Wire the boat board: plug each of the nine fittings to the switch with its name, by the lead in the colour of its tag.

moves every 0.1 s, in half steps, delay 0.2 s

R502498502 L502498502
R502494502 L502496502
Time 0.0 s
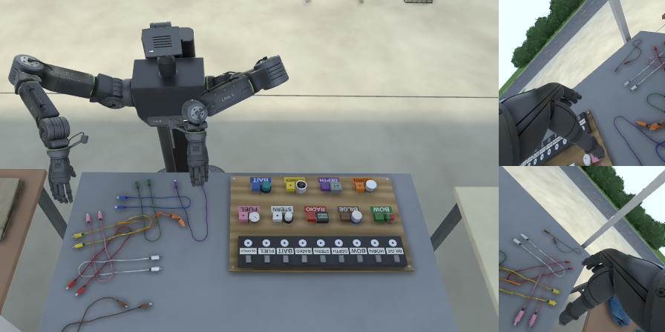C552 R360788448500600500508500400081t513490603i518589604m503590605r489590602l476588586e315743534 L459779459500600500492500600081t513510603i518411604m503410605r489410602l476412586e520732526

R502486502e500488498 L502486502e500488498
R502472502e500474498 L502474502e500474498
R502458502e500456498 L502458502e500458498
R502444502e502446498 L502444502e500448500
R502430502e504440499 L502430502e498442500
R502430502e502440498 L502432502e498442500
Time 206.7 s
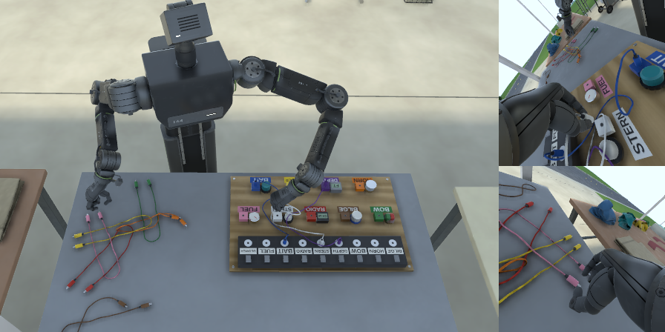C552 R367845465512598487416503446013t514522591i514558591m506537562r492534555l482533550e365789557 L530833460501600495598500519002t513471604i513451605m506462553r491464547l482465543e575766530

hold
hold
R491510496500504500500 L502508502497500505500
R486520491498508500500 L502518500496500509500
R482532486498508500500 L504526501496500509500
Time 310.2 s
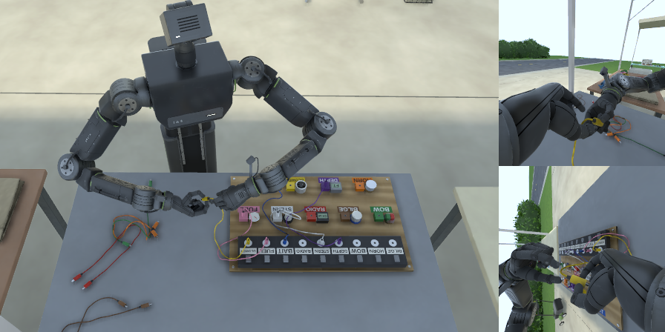C552 R468797444586483548544571445004t515526591i516548592m506538556r492535549l482534545e355796475 L476788440431566529555523580016t512480605i513441605m505464562r492466555l482467550e563775504

L500500502
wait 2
L493504505498498502500
L488508508e502500502
L481512510498496502500
L477516512498496502500
L475518513
L475520513498498502500
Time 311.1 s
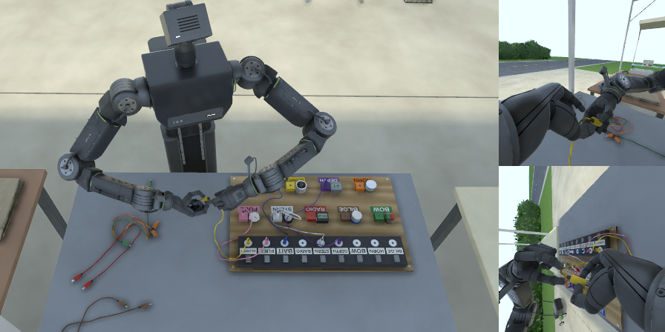C552 R468797444586483548544571445004t515526591i516548592m506538556r492535549l482534545e355796475 L474790440430566527554524581016t512480605i513441605m505464562r492466555l482467550e563776505

L479518512
L481516510
L486512507
Lm500500501
hold
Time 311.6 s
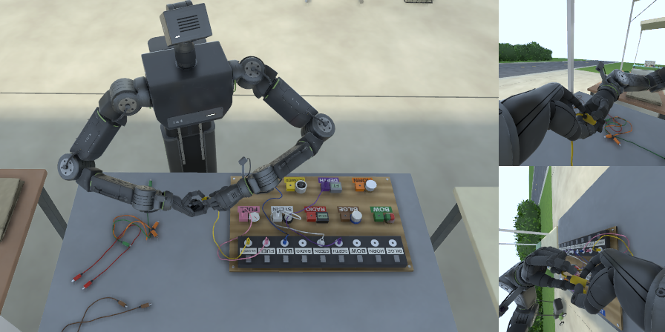C552 R468797444586483548544571445003t515527591i516548592m506538556r492535549l482534545e355796475 L470794442429565526553525581016t512480605i513441605m505464562r492466555l482467550e563777505

Rt502505498
Ri500496499m500500499
Rt502506498i500495498r500501499l500501499 Lm500499502
Rt502506497m500500498r500501498
Rt502507497i501494496m500500498
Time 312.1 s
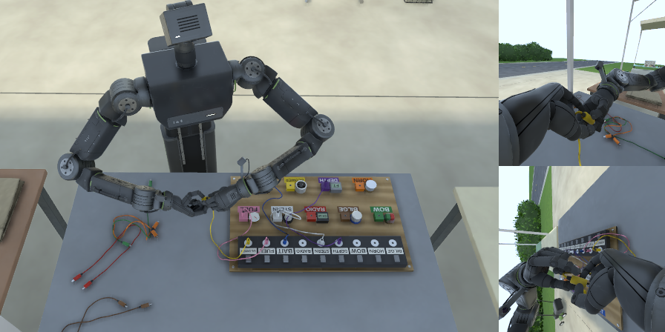C552 R468797444586483547544571445003t515527590i516548592m506538555r492535549l482534545e355796475 L469794442429565526553525581015t512480605i513441605m505464562r492466555l482467550e562778505

Ri501493496l500500499
Lt500496499i500501500m500500501
L497500504t500493499i500504500
L497498505t500494500m500501500
Rt502506498i501495497r500501499
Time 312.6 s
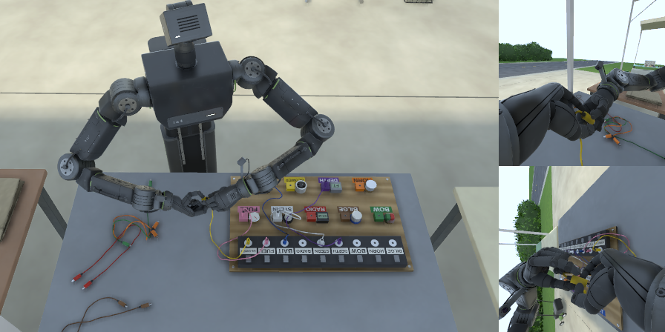C552 R468797444586483547544571445003t515527590i515547592m506538553r492536548l482535543e355796475 L469794442429565526553525581014t513479605i513441605m505463562r492466555l482467550e562778505

Ri501494497 Lt500497500i500504500
L499500504t500496500m500499501
Rt502507498 Lt500495500i500504500m500499501
Rt502505499i501495498 Li500504500
Rt502504499i501496498r500499500 Lt500495500i500504500
